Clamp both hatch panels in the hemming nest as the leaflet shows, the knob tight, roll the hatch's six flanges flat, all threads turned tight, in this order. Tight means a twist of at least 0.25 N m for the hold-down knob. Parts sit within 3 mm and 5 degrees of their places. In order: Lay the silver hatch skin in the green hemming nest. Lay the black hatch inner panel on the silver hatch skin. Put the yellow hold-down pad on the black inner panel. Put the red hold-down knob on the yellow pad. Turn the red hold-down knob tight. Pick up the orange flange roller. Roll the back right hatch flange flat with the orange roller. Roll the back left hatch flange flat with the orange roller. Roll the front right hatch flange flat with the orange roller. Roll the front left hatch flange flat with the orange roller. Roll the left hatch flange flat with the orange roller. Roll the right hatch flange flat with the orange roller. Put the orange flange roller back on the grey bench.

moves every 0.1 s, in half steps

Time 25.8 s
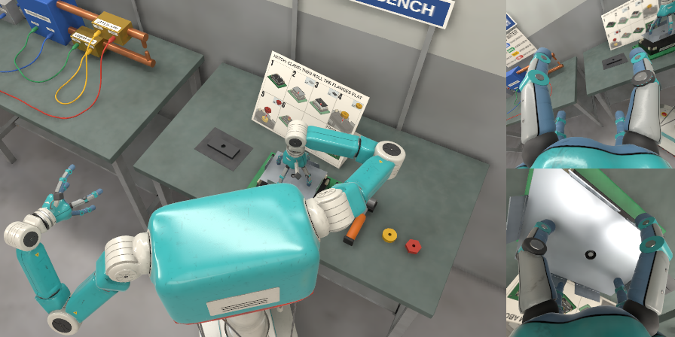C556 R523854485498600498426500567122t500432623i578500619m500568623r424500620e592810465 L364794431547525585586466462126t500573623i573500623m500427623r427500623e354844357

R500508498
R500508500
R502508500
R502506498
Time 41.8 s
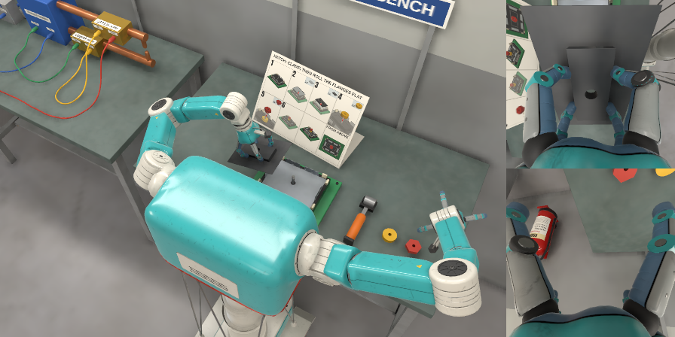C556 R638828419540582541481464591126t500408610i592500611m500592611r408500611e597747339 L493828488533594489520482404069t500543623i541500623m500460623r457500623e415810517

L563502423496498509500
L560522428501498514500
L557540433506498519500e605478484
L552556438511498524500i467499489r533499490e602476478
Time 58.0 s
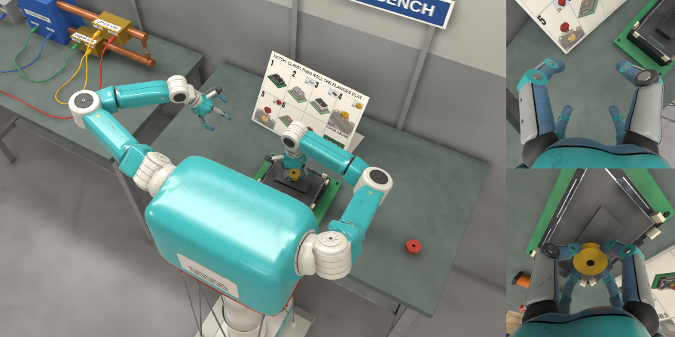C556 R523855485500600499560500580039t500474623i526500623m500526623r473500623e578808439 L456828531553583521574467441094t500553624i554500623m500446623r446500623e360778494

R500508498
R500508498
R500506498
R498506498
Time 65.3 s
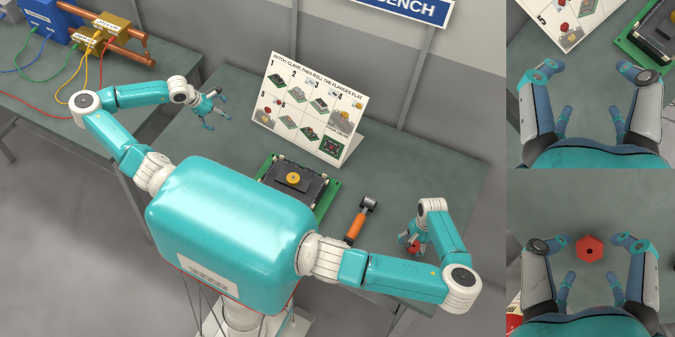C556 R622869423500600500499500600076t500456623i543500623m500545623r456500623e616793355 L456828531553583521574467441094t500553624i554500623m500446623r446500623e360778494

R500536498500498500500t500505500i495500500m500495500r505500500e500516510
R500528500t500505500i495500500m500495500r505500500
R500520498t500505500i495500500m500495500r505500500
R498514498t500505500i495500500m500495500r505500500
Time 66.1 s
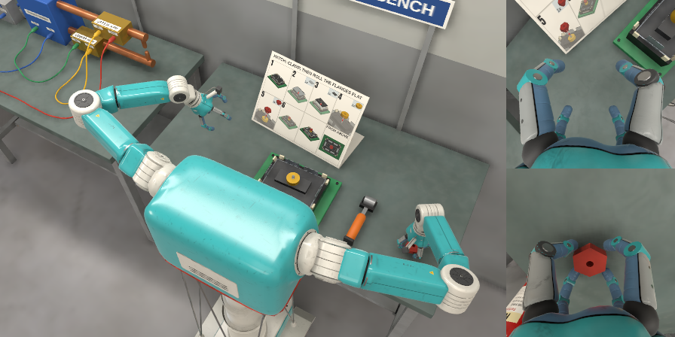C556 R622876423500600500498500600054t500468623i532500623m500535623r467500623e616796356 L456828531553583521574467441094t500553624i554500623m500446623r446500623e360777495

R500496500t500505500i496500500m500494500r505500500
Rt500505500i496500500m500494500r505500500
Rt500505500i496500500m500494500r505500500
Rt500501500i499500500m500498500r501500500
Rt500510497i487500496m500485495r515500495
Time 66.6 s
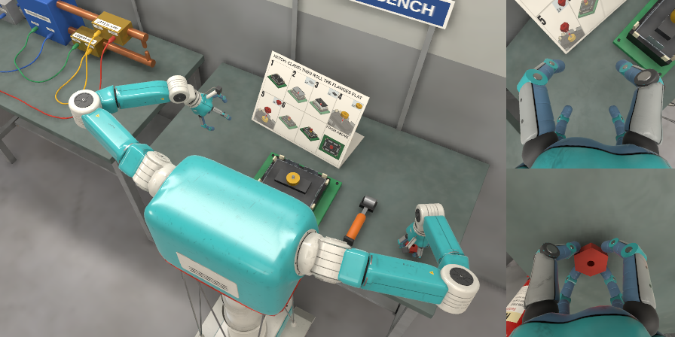C556 R622876423500600500498500600046t500471624i529500623m500530624r470500624e616796356 L456828531553583521574467441094t500553624i554500623m500446623r446500623e360777495

Rt500519491i474500488m500472487r527500487
Rt500526487i466500481m500464480r535500480
hold
Rt500524488m500466481
R500490498
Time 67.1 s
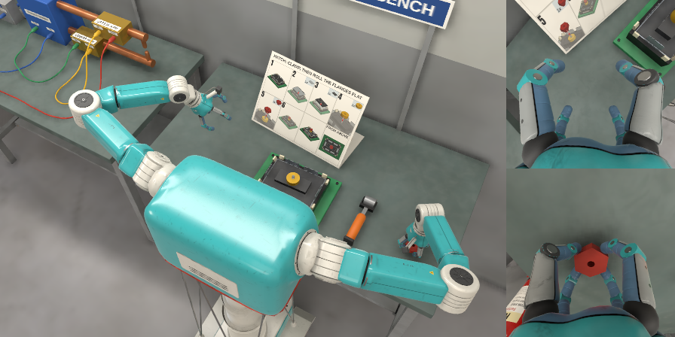C556 R622876423500600500498500600042t500473623i527500622m500528623r472500623e616796356 L456828531553583521574467441094t500553624i554500623m500446623r446500623e360777495

R500482500
R497470505502498500500
R490462510504492501500
R478454521509480502500
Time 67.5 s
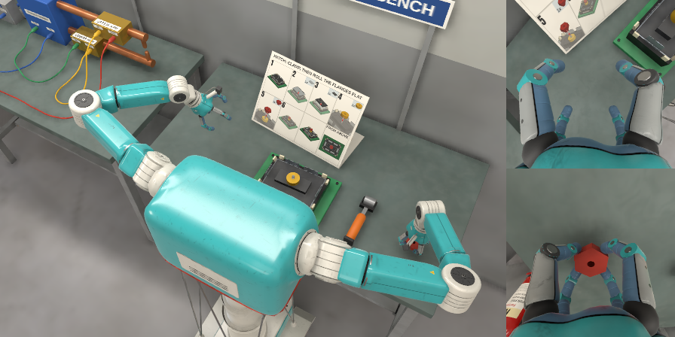C556 R621871424500600502495498600042t500473623i527500622m500528623r472500623e616794356 L456828531553583521574467441094t500553624i554500623m500446623r446500623e360777495

R466448534513470501500
R454446551518460500500
R444450561522450499500
R435450569526442498500
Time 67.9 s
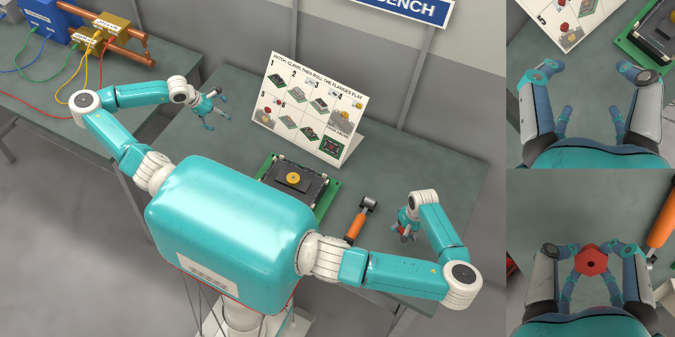C556 R613861433498599512471488595042t500473623i527500622m500528623r472500623e616792358 L456828531553583521574467441094t500553624i554500623m500446623r446500623e360777495

R432452572529440494500
R432452574531440491500
R432452574530442489500
R432452574532442485500
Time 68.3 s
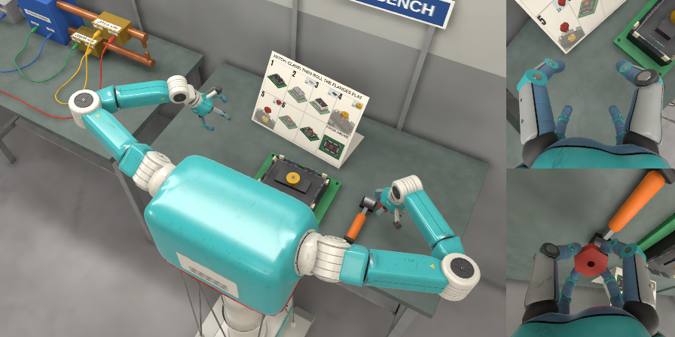C556 R597851451493594533429472564042t500473623i527500622m500528623r472500623e617795364 L456828531553583521574467441094t500553624i554500623m500446623r446500623e360777495

R430454572531444483500
R426460567526446480500
R421466560519446475500
R416476549508446472500
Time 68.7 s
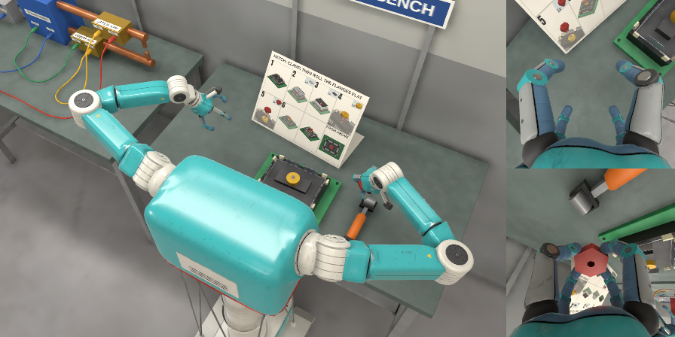C556 R581843467490588547406477523042t500473623i527500622m500528623r472500623e617799377 L456828531553583521574467441094t500553624i554500623m500446623r446500623e360777495

R411486542500444471500
R407496532492444471500
R403504523485444470500
R398508520482444471500
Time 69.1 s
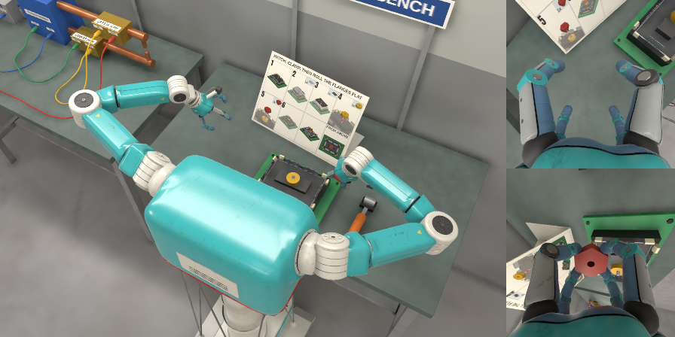C556 R561842474491592538402498482042t500473623i527500622m500528623r472500623e612801401 L456828531553583521574468441094t500553624i554500623m500446623r446500623e360777495

R398508520478442474500
R400508519477440476500
R400508519477440478500
R402508519478442482500
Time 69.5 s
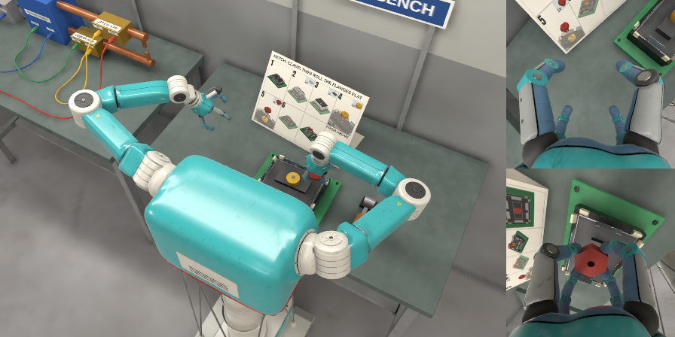C556 R539845479496598518420507441042t500473623i527500622m500528623r472500623e597798426 L456828531552583521574468441094t500553624i554500623m500446623r446500623e360777495

R408508518479446486500
R423508514481454490500
R439508511485464495500
R460506506489476498500
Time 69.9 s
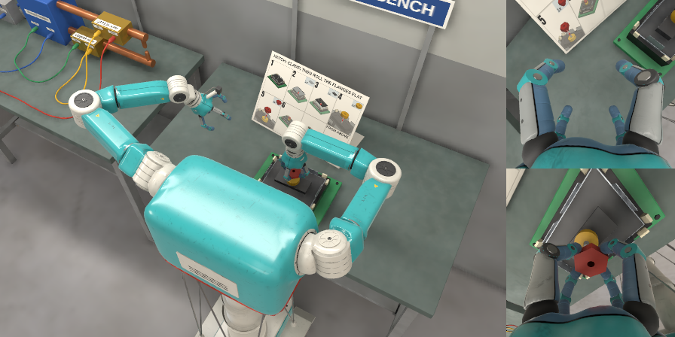C556 R522848482499600503446502416042t500473623i527500622m500528623r472500622e581797440 L456828531553583521574467441094t500553624i554500623m500446623r446500623e360777495

R478504503496486499500
R490502500498494500500
R496500499
R498498498500500500500
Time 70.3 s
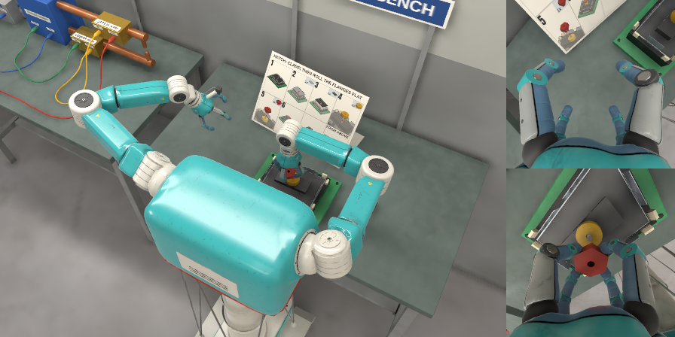C556 R519849483499600500452500412042t500473623i527500622m500528623r472500622e577797442 L456828531553583521574467441094t500553624i554500623m500446623r446500623e360777495

hold
hold
hold
R502496500r533500482
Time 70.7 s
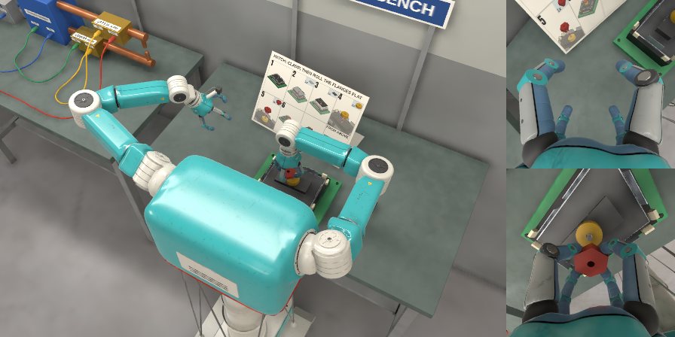C556 R519849483500600500452500412042t500473623i527500622m500528623r472500622e577797442 L456828531553583521574467441094t500553624i554500623m500446623r446500623e360777495

R504498501
R506500501
R509500502
R509500502500500498500
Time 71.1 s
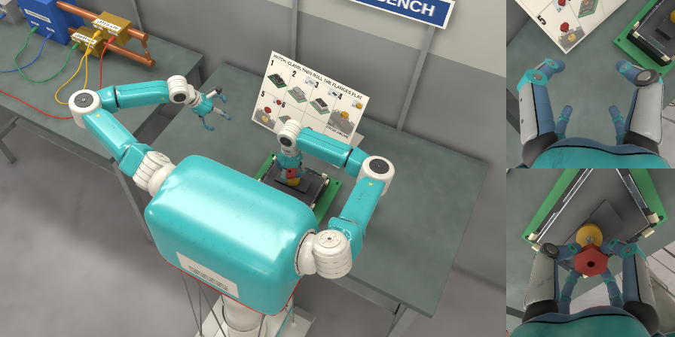C556 R520850483499600500452500412042t500473623i527500622m500528623r472500623e578797442 L456828531553583521574467441094t500553624i554500623m500446623r446500623e360777495

R507500503
R507500503
R509500504502500500500
R509500502
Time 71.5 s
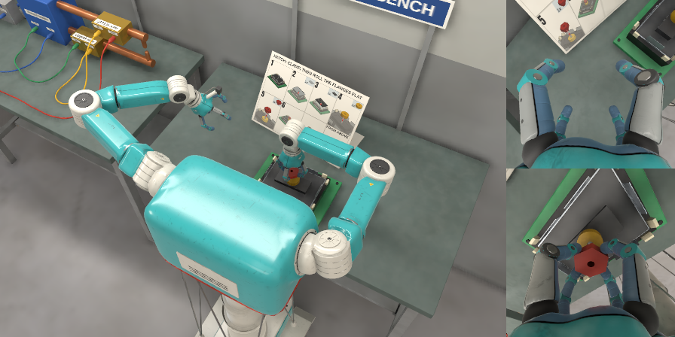C556 R522851484500600500452500412042t500473623i527500622m500528623r472500623e579797441 L456828531553583521574467441094t500553624i554500623m500446623r446500623e360777495

R507500503
R504502501
R502504500
R500506498
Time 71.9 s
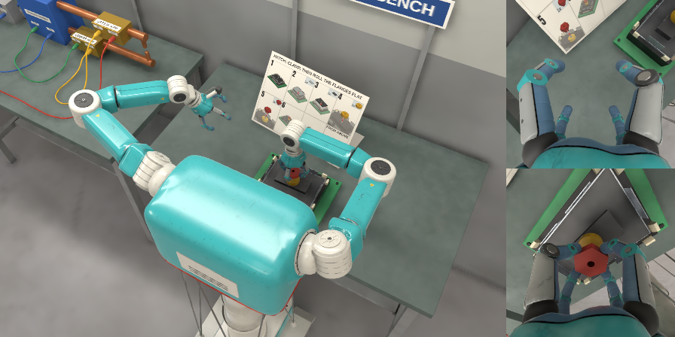C556 R523852485500600500452501412042t500473623i527500622m500528623r472500623e579798441 L456828531553583521574467441094t500553624i554500623m500446623r446500623e360777495

R500506498
R500506498
R500508498
R498508498
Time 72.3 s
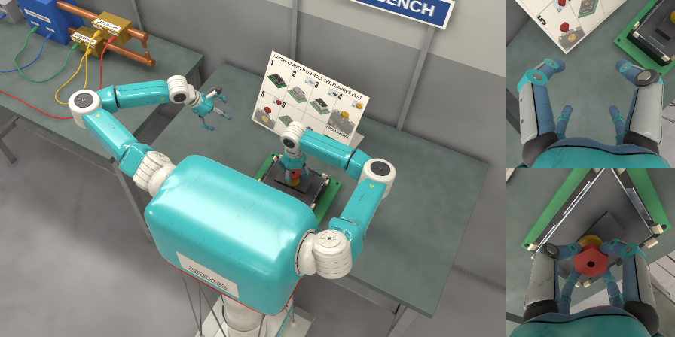C556 R523854485501600501452501412042t500473623i527500622m500528623r472500622e579799441 L456828531553583521574467441094t500553624i554500623m500446623r446500623e360777495

R500498498
R498496498
hold
hold
